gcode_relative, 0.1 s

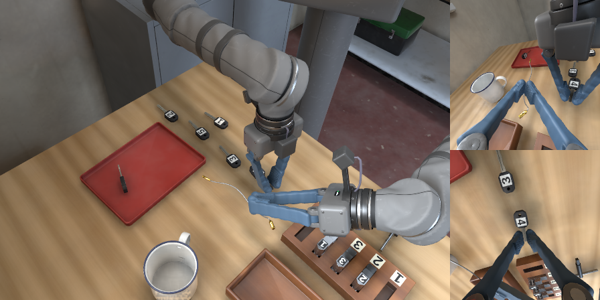R 605 -27 941, 8 10 -99, -78 62 0, 6. L 694 -34 999, 3 -92 -38, -87 17 -47, 0. Camera 1046 7 1586, -59 -18 -78, -32 95 3

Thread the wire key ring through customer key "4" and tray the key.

T1 G91 G1 X0.0 Y0.0 Z0.0 A0.0 B0.0 C0.0 S0.0
T2 G91 G1 X0.0 Y0.0 Z0.0 A0.0 B0.0 C0.0 S0.1
